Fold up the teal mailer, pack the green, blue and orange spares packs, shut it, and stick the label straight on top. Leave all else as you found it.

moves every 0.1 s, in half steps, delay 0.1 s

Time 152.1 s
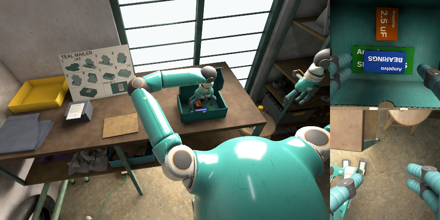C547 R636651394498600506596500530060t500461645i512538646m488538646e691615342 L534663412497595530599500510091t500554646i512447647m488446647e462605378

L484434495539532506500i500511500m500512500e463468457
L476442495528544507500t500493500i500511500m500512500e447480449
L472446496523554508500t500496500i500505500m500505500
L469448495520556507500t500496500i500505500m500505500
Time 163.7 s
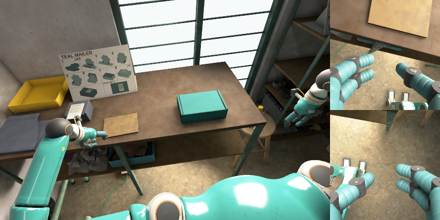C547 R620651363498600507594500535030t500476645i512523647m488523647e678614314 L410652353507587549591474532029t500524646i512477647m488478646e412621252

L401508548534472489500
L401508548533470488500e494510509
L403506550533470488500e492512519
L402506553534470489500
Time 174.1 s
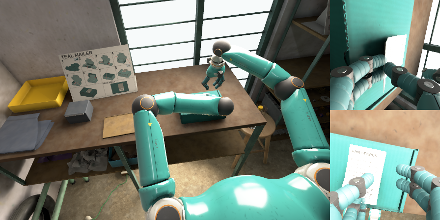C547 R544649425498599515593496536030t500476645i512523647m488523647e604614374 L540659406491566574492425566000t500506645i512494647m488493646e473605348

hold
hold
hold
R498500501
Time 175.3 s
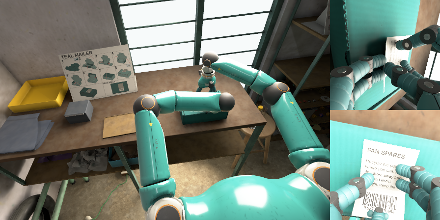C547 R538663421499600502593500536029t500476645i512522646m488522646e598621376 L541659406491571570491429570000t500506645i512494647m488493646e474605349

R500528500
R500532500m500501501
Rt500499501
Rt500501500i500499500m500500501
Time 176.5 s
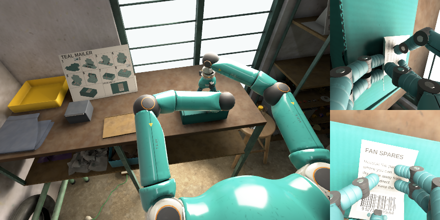C547 R539664421500600503593499536020t500483643i512520644m488520644e598621376 L541658407491571570490429570000t500508646i512491648m488491646e474605349

Rt500497502m500500502 L499492508t500510500i500490499m500488500
Rt500496502i500500502 L499492508i500491499m500488500
Rm500501502 L498492507i500493499m500490500
Rt500495502 L500492503i500497499m500493500
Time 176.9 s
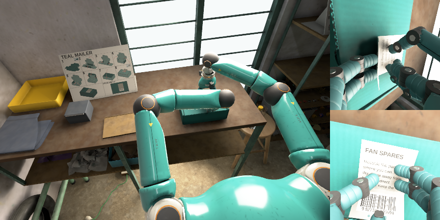C547 R539664421500600503593499536020t500483643i512520645m488520644e598621376 L541656408491571570491429570020t500517645i512481647m488480646e474605348

Ri500501502 L500488500i500500499m500498500
Rt500494502m500502502 L501486494i500503499m500503500
Ri500502501 L501482492i500505498m500505500
L501478492i500507498e504480492
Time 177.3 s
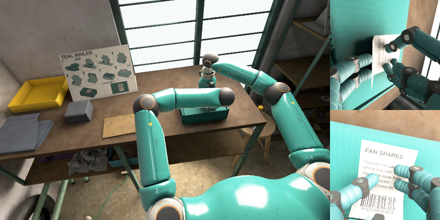C547 R539664421500600503593499536021t500482643i512520645m488520645e598621376 L541655408491571570491429570027t500519645i512475648m488475647e474603348

L501474492i500508497m500506499
Ri500503502 L503472490i500509498
Rm500503502 L503476490i500508498m500508498
Li500502500m500503500
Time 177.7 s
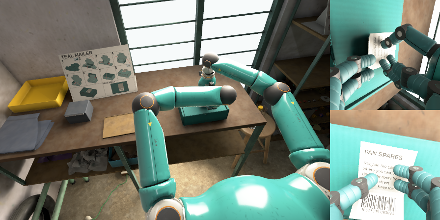C547 R538664420500600503593499536021t500481643i512519645m488520645e598621376 L541650407491570571491429570022t500519645i512481646m488479647e474600347

Rt500495502 Li500499501
hold
hold
hold
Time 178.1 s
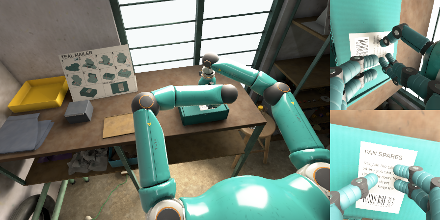C547 R538664420500600503593499536021t500481643i512519645m488520645e598621376 L541649406491571570491429570020t500519645i512483646m488482647e474600346

hold
L498504507
hold
L499504506
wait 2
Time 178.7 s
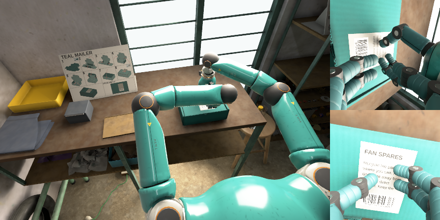C547 R538664420500600503593499536021t500481643i512519645m488519645e598621376 L541649406491571570491429570020t500519645i512483646m488482647e474600346

R498506501 L495490469498502501500t500503500i500497500m500498500
R498490507500498500500 L485478436496506505500t500511500i500488500m500489500
R491492529517496502500 L467478435491524514500t500519500i500480500m500481500
R489502546531496505500 L449486448485540524500t500517500m500482500
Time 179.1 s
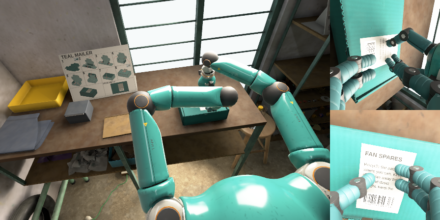C547 R538662422500600504593499537028t500477645i512522647m488522646e598620376 L539647398492572569496430572031t500525646i512477646m488477647e472598344

R493514535522498503500t500499500i500501500m500501500 L435492459483548528500
R497518512 L443496473485540524500i500495500m500495500e434494465
R500502500500500500500 L502502503502498499500e504500502
R501500502t500498501
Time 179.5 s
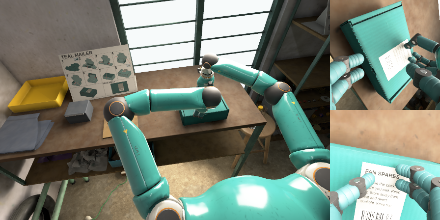C547 R536663427498599517592495538029t500477645i512523647m488523646e599620376 L529645391498576565523437574059t500538645i512463646m488462647e457596338

Rm500501501
hold
hold
R498514501 L473498487493518510500
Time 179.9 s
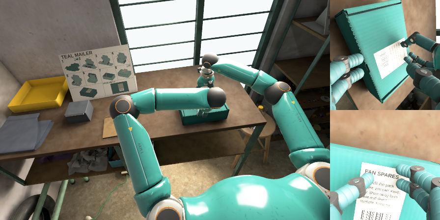C547 R537663427498599517592496538031t500476645i512523647m488523647e599620376 L531645392497575566520436574059t500539645i512462646m488462647e459596339

R500520503 L446496475486534521500
R500506500 L434494472484542525500
R501492492 L435496473482542526500
R506488458500500500500 L431496471483544528500
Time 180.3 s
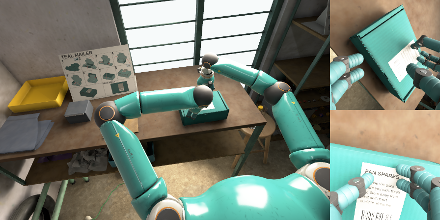C547 R537663427498599516592496538031t500476645i512523647m488524647e599620376 L520644387501581559547448571059t500539645i512462646m488462647e449597334

R513492423 L429496468481548529500
R514506415m500499500 L428494467481550529500e447506452
R512518426 L427494469481548529500e454504452
R508522457 L427496469483548530500
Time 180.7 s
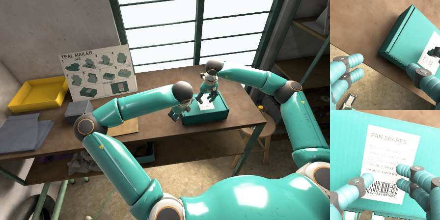C547 R539662412498598518592495538031t500475646i512523647m488523647e608619376 L504643380501588547579470554059t500539645i512462646m488462647e436599324

R502520486 L427496469483550530500
R500522497 L427496469481550529500
L433498473483544528500
Rm500500501 L459498485490528517500
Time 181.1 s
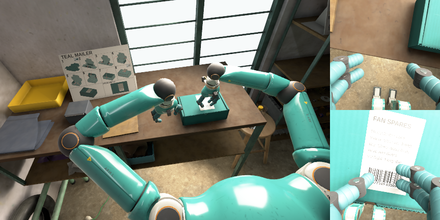C547 R539663409497598518592496538030t500476645i512523647m488523646e612620376 L488642373497593536597495523059t500539645i512462646m488462647e427601315

L486500495
hold
hold
Rt500499501
L500500503
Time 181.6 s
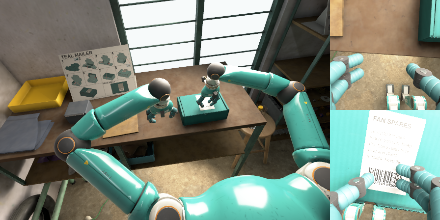C547 R539663409497598518592496538030t500476645i512523647m488523646e611620376 L484642371495594534599500515059t500539645i512462646m488462647e425602312

R502514499
R510484493
R523450488t500494501i500505500m500506502
R544436482504506502500t500487500i500513500m500514500
R566450471506510505500t500486500i500515500m500515500
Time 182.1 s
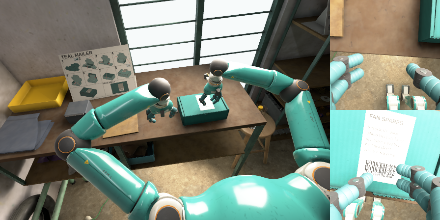C547 R544655406497598518593496537039t500471646i512527647m488527648e616616374 L484642371495594534599500515059t500539645i512462646m488462647e425602312

R585466467508512504500i500511500m500511499
R595478464508514504500
R597482463506512505500e599488456
R597482460506512505500
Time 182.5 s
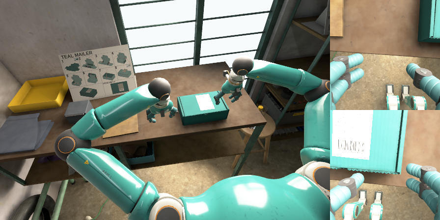C547 R562649399496597524596497528059t500461646i512537647m488538647e631614369 L484642371495594534599500515059t500539645i512462646m488462647e425602312

R599482459508514504500
R599484462507514502500
R599484462505512504500
R591484465505512504500
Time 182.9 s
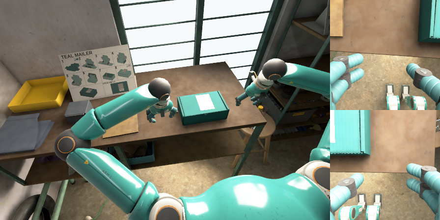C547 R583645391495595531598499519060t500461646i512538647m488538647e653613355 L484642371495594534599500515059t500539645i512462646m488462647e425602312

R556490478504508502500
hold
hold
R498500501
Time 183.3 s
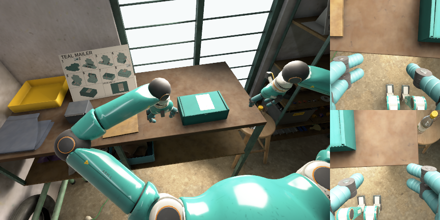C547 R593644387495594534599500514060t500461646i512538647m488538647e664613344 L484642371495594534599500515059t500539645i512462646m488462647e425602312

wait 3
R500500500
hold
hold
R463504530496494498500t500509500i500491500m500492500
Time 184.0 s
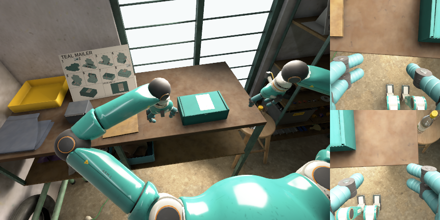C547 R593643387495594533599500514060t500461646i512538647m488538647e663613344 L484642371495594534599500515059t500539645i512462646m488462647e425602312

R423508560492486496500t500512500i500488500m500488500e424498579
R405512573490484493500t500512500i500488500m500488500e404498586
R407510572491486494500t500506500i500494500m500493500e399498575
R407510569491486494500t500505500i500495500m500495500
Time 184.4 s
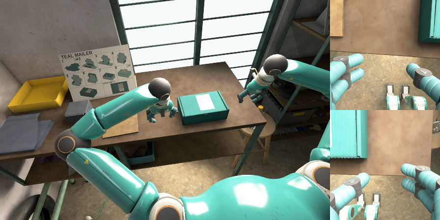C547 R577645399496596527597498524038t500472646i512527647m488528647e645613362 L484642372495594534599500515059t500539645i512462646m488462647e425602312

R407510569492486496500t500504499m500498500
R407512569494486495500t500509497i500493498m500494498
R409518568494486495500t500501500i500499500m500498500
R412530563495490496500
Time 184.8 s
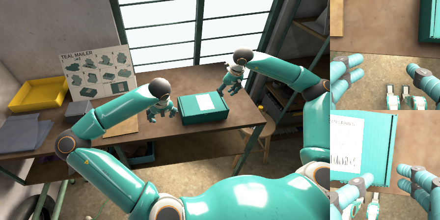C547 R560648412497598520595496532030t500477645i512523647m488525646e627614371 L484642371495594534599500515059t500539645i512462646m488462647e425602312

R416544555499494498500
R425562546t500498500i500501500
R436570538
R462558523
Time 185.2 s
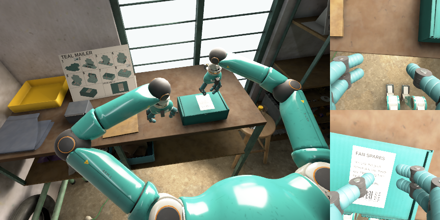C547 R542657424498599516593495538030t500476646i512523647m488523647e604618376 L484642371495594534599500515059t500539645i512462646m488462647e425602312

R489536508
R501526502
Rm500499501
Rt500501500i500498499m500499500
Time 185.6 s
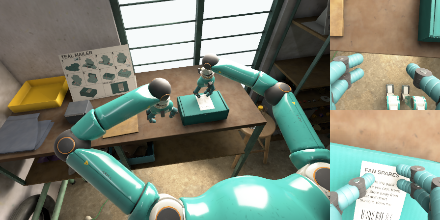C547 R537663427498598518592495538029t500477644i512523646m488524646e600621376 L484642371495594534599500515059t500539645i512462646m488462647e425602312

Rt500504500i500496499m500497500
Rt500507498i500493498m500494499
Rt500508498m500492499
R504518502m500492499
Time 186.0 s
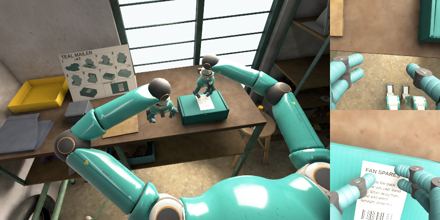C547 R536663426498598518592495538027t500479644i512520646m488525645e600621376 L484642371495594534599500515059t500539645i512462646m488462647e425602312

R510486493t500503500i500499500m500494500
R518450481t500499501i500501501m500496501
R540434470502504503500t500493502i500506501m500504501
R559448456505508504500t500484503i500514502m500513502
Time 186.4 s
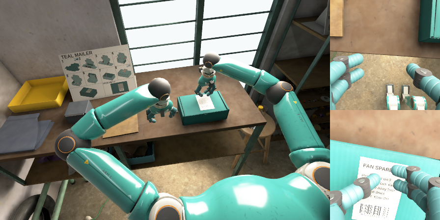C547 R539659425498599517592495538016t500485643i512517645m488519645e602619376 L484642372495594534599500515059t500539645i512462646m488462647e425602312

R578468447506510505500t500478502i500520501m500518501
R586482441506510505500t500482501m500516501
R589486436505512504500e611490468
R589486436505512504500
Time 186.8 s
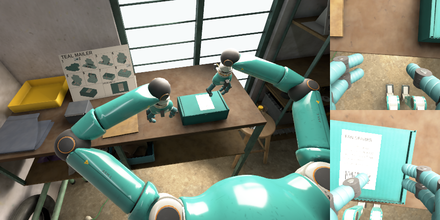C547 R554650414496597523595496531051t500465646i512533646m488534646e623616372 L484642371495594534599500515059t500539645i512462646m488462647e425602312

R589486436505510504500
R591488438505510504500
R591486438504510505500
R588484437504510505500
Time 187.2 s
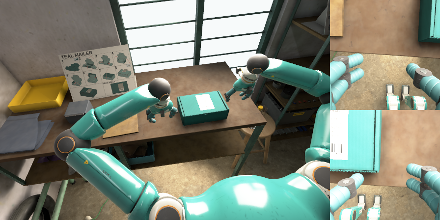C547 R574647400495596529597498523059t500461645i512537646m488538646e645614362 L484642371495594534599500515059t500539645i512462646m488462647e425602312

R588484437504510502500
R583488441504510502500
R551494465
R517496490500502500500
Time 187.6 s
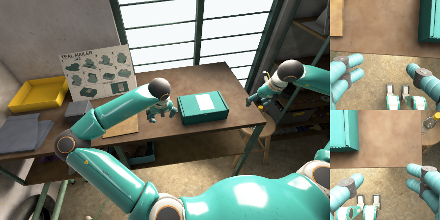C547 R594644386495594534599500515060t500461645i512537646m488538646e665613342 L484642371495594534599500515059t500539645i512462646m488462647e425602312

hold
R498500501
hold
hold
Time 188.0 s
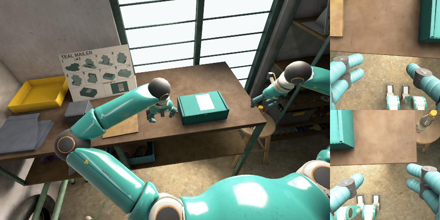C547 R595643385495594534599500515060t500461645i512537646m488538646e665613342 L484642371495594534599500515059t500539645i512462646m488462647e425602312

hold
hold
hold
hold
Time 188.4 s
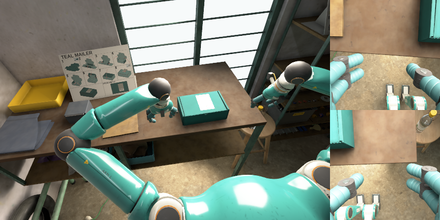C547 R595643385495594533599500515060t500461645i512537646m488538646e665613343 L484642371495594534599500515059t500539645i512462646m488462647e425602312

hold
hold
hold
hold
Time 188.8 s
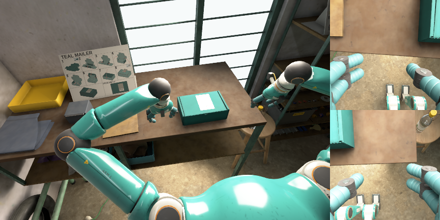C547 R595643385495594533599500515060t500461645i512537646m488538646e665613343 L484642371495594534599500515059t500539645i512462646m488462647e425602312

done
